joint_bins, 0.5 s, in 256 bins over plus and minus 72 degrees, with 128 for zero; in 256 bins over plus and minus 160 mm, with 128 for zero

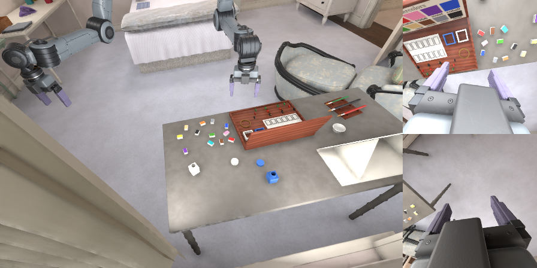R joints 22 13 7 77 41 -105 -52, 520 -439 317, 0 0 -100, 0 -100 0, 94. L joints -16 -7 21 116 -6 -98 -16, 314 342 254, 0 0 -100, 0 -100 0, 94. Torso joints 697. Base. Camera 1017 333 789, -63 -19 -75, -19 98 -9

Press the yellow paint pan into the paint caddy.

129 128 128 128 128 128 128 255 128 128 128 128 128 128 128 255 128 135 129 124
